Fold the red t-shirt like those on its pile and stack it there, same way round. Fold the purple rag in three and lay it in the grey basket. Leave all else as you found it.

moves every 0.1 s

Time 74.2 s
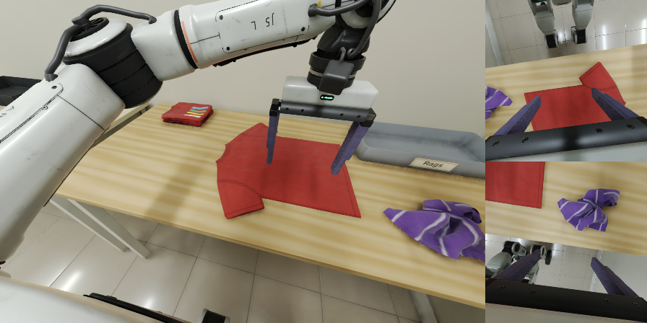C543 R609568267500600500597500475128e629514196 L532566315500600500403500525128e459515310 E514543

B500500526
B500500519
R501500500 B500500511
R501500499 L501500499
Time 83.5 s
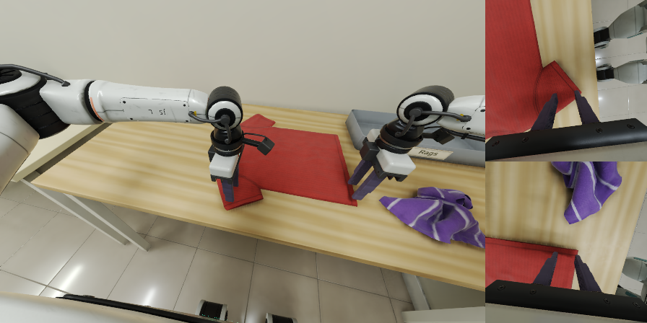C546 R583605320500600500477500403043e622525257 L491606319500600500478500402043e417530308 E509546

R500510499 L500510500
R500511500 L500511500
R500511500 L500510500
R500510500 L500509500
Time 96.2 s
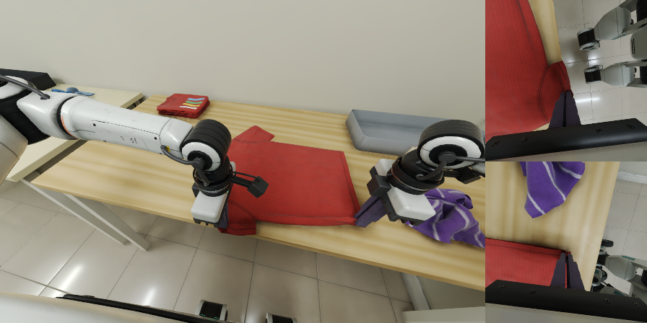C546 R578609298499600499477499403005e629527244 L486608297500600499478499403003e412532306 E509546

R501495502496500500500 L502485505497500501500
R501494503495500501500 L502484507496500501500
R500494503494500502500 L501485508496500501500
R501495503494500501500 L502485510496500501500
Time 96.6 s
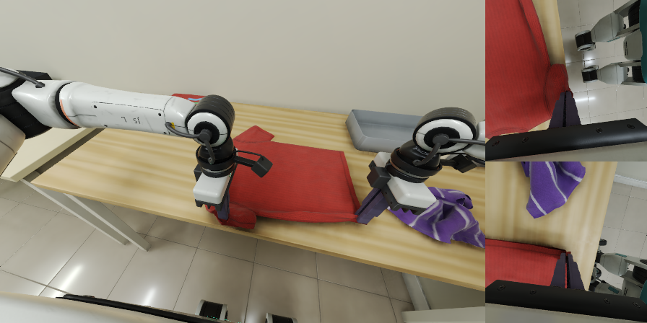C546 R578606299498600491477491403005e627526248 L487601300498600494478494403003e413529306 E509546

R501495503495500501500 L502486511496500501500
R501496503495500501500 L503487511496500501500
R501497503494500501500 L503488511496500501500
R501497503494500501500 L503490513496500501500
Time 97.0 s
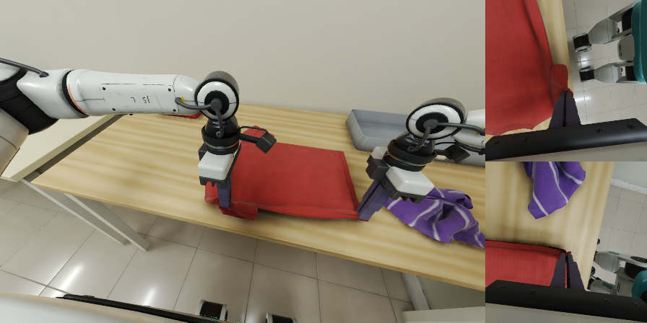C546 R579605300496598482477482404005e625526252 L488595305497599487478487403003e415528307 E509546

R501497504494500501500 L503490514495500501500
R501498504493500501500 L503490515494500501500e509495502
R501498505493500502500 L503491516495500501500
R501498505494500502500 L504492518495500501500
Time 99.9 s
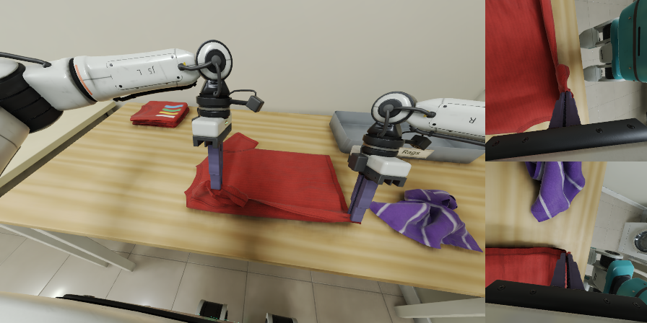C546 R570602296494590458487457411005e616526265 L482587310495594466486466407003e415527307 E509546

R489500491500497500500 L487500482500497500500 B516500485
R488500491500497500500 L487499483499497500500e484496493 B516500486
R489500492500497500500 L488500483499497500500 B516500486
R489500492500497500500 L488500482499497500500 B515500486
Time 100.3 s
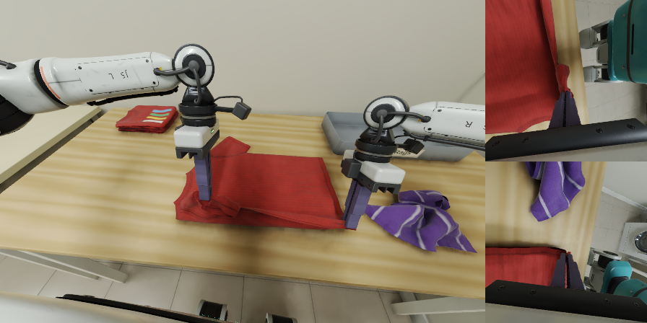C546 R565602293496591458491458410005e616525265 L476587302497594466491466406003e406526303 E509546

R489500492 L488500483500497500500 B515500487
R490500492499498501500e497495502 L489500484500498501500 B514500488
R491500493499497501500e496495503 L490500485499498501500 B513500489
R492499495500497500500e497499503 L491500486499497500500 B512500489
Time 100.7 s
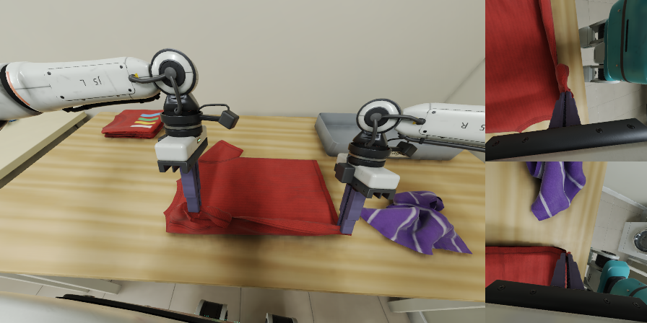C546 R561602289497590457495457410005e614524266 L472587295498594466495466406003e400527300 E509546

R492500495500498500500 L492499487 B511500490
R493500495500498500500 L493499489500498500500 B509499492
R494500496500498500500 L494500490500498500500 B508499493
R494500497500498500500 L494500491499498500500 B506500494
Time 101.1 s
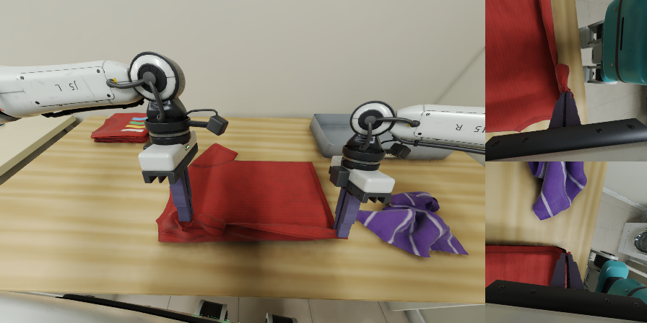C546 R557602287499590457498457410005e613524268 L468587290499594466498466406003e395527297 E509546

R494500498 L494500494 B505501495
R495499499500499500500 L495500496500499500500
R498500501 L497500498 B502500499
R499500501500499500500 L499500498
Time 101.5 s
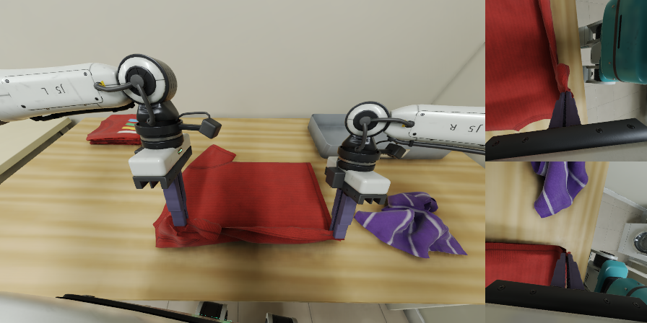C546 R556602287499590457499457410005e612524269 L466587288500594466500466406003e393527295 E509546

R499500501500499500500
R499500501 L499500500500499500500
hold
hold
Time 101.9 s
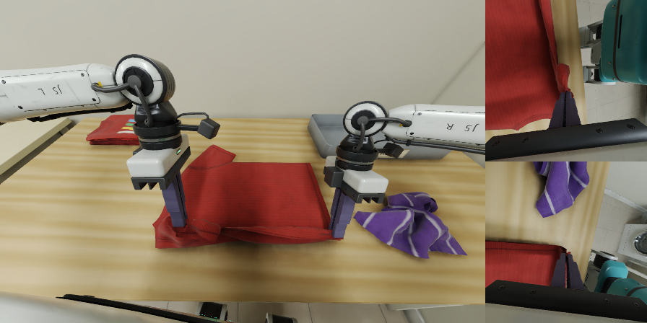C546 R555602287500591457500457409005e612524269 L466587287500594466500466406003e392527295 E509546

hold
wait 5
L500500501
R501500502497500500500 L501502509497500500500
R501501504494500500500 L502504518494500500500
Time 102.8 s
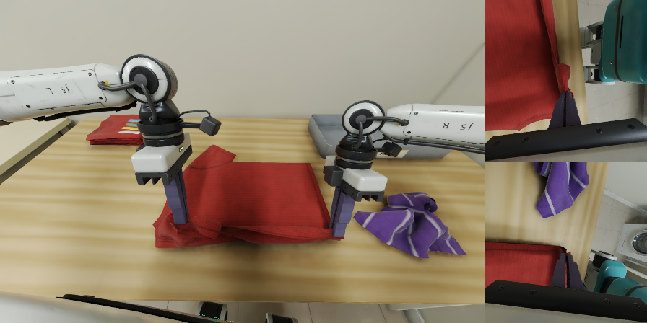C546 R556602288500589455500455411005e611524270 L466587290500593463500463407003e393528296 E509546

R501502506493500500500 L502506522492501500500
R502502505493500500500 L502507521493501500500
R502502505493501500500 L502507519494500500500
R501502504493501500500 L502507518493500500500
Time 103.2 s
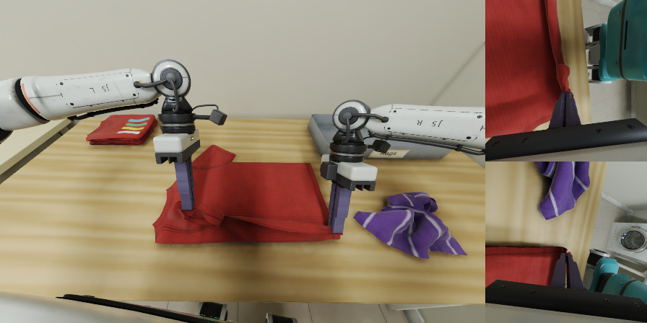C546 R556603290499584445499445416005e607527274 L467590299500588453500453412003e398531300 E509546

R501502504493500500500 L501508517493501500500
R501502504493500500500 L501509516493501500500
R501502504494500500500 L501509515494500500500
R501502504495500500500 L500510514495500500500
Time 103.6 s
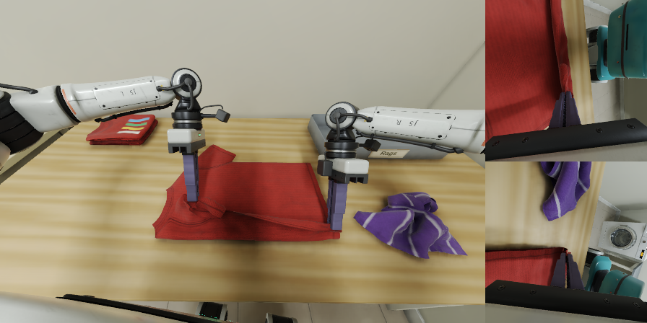C546 R557604292499578437499437422005e603530278 L468594306500583443499443418003e404535303 E509546

R501503503495500500500 L500511513495500500500
R501503503494500500500 L500512513495500501500
R500503504494500500500 L501513513495500501500
R500504503494500500500 L500513511495501500500
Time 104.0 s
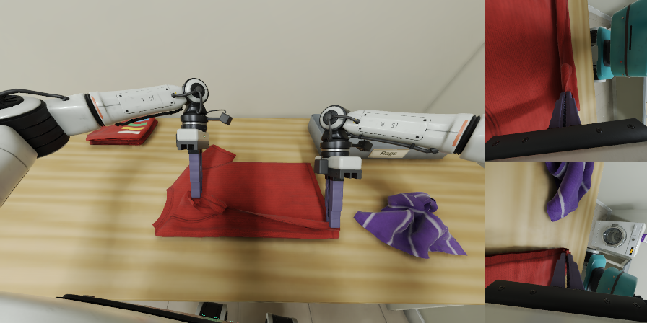C546 R557605294498572430499430428005e599534281 L468599312499577437499437423003e411539306 E509546

R501504503495499499500 L500514510495500500500e516503506
R501504503495499499500 L500515510494500500500e517500505
R501504503494500500500 L501515510495500500500e518506505
R501504502495500500500 L501515508495500500500e516511503
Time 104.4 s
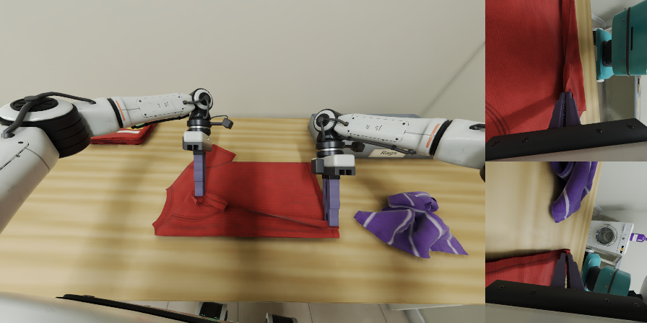C546 R557607295499566424499424434005e594538284 L468605316499572430499430428003e418541308 E509546

R500502501497500500500 L500509504
hold
L500500500
hold
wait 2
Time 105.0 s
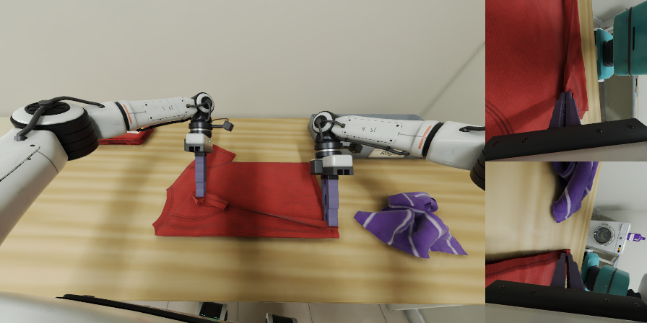C546 R557607295499564423499423436005e592539285 L468607317499571429499429429003e421543309 E509546

R500499500501500500508e500494501 L500499500500500500510
R500498501501500500520e500492500 L500499500501500500521
R500497501501500500500e500493499 L500498501
R500498501501500500520 L500498501501500500526
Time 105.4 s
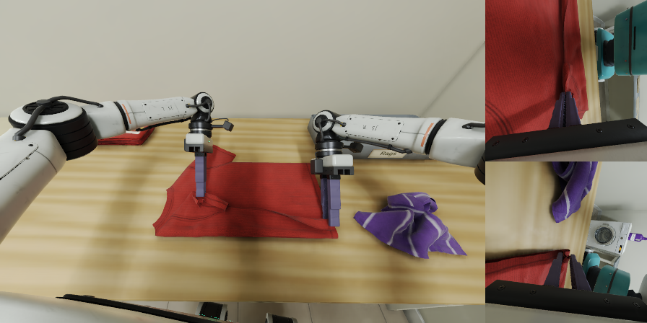C546 R557607295499565424499424435025e592537285 L468607317499572430499430428009e420542309 E509546

R500499502504500500500 L500499502503500500500
R500499504507500500504 L500499504506500500504
R500499505508500500500 L500499506507500500500
R500500507508500500500 L500499507507500500500
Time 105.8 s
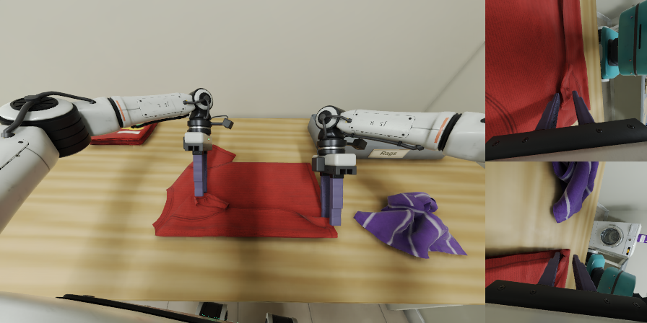C546 R557606297499572430499430428033e595534283 L468606319499577436499436423033e418540308 E509546

R500500509509500500500 L500500508508500500500
R500500510510500500500 L500501510509500500500
R500500510510500500500 L500501512509500500500
R500501512510500500503 L500501513509500500503
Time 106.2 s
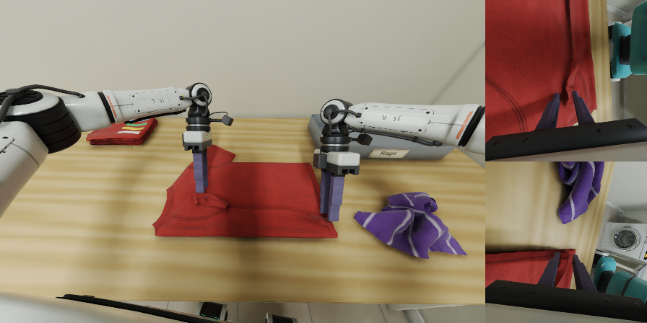C546 R557606300499580440499440420033e598530281 L468606322499583445499445417033e416537308 E509546

R500501514510500500500 L500501514509500500500
R501501515510500500504 L500500516509500500504
R500501515510500500500 L501500517509500500500
R500501516510500500500 L501500516509500500500
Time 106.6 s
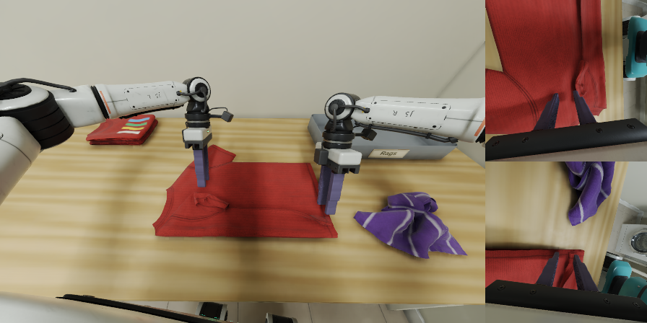C546 R557607307500589454499454411037e600527279 L468607330499591458499458409037e415535307 E509546

R500500517510500500500 L500500516509500500500
R500499516510501500500 L500499516509500500500
R500497516509500500500 L501498516509500499500
R500496516509500500503 L500495515508500499503
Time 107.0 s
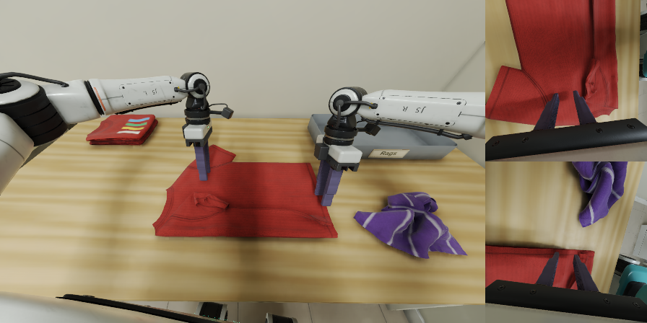C546 R557606314500594466499466406037e602525278 L469606336499595469499469405037e413533307 E509546

R500493516509500500500e502489496 L500493515508500500500
R501491517509500500504 L500491515508500500500
R500489517509500500500 L500489515507500500500
R500489516509500500500 L500489514507500500500
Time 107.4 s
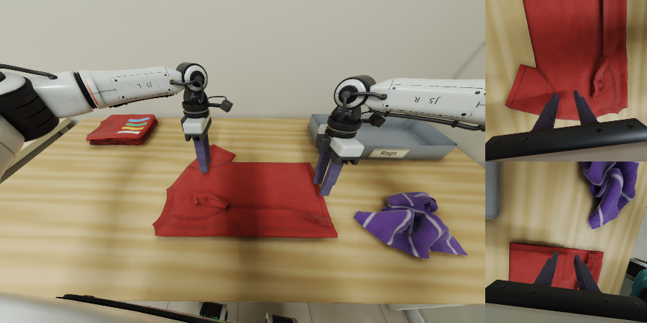C546 R557602322500598481499481402041e603521276 L469602343500598482499482402040e412530306 E509546

R500493510 L500493509
hold
R500500501500500500500
hold
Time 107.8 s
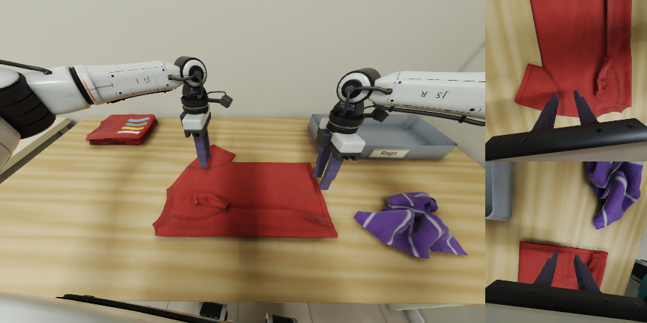C546 R557600325500599486499486401041e603520276 L469600346500599486499486401040e412529306 E509546

R500500497501500500492 L501500497500500500493
R499501484502500500500 L501500483502500500500
R499501470503500500484 L501500467503500500485e478493490
R499500465503500500500 L500500462504500500500
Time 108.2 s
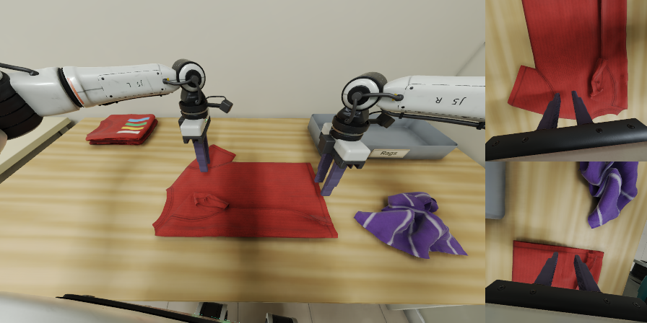C546 R557601318500599489499489401037e608519271 L469601338500599488499488401025e407528304 E509546

R499500467503500500479 L500500464504500500491
R498501470503500500500 L500502466503500500500
R498500472503500500493 L500502469502500500494
R499501475503500500500 L501502471502500500500
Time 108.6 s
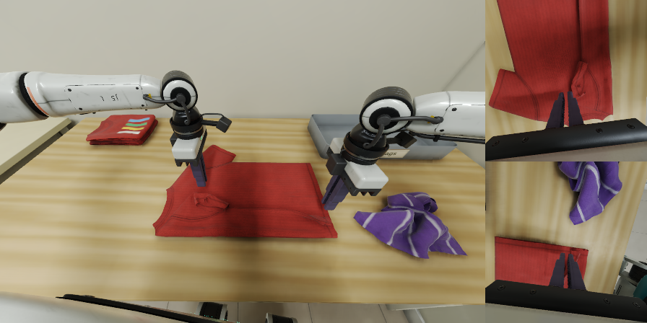C546 R556601304500600494499494400008e615518264 L469601323500600494499494400009e399527300 E509546

R500501478503500500493 L501502474503500500491
R500501480503500500500 L500502477503500500500
R499502482503500500500 L499503479503500500500
R499504483e506498491 L500505480e496498497
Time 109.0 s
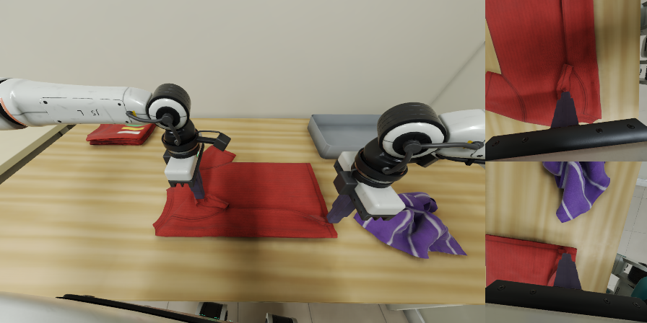C546 R556602295500600500499500400000e619518258 L469602313500600500499500400000e396527298 E509546

R500506484 L500507481e497499498
R500509487 L500509485
R500510491 L500511489
R500511496 L500512494
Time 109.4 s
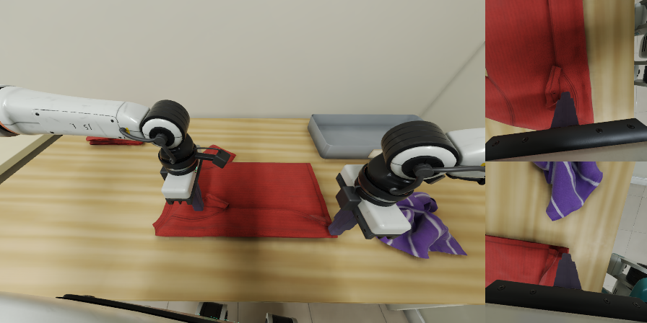C546 R556605289500600500499500400000e621518256 L469606306500600500498500400000e395527297 E509546

R500511499 L500511498
R500509500 L500510500
R500507500 L500508500
R500505503 L500504502
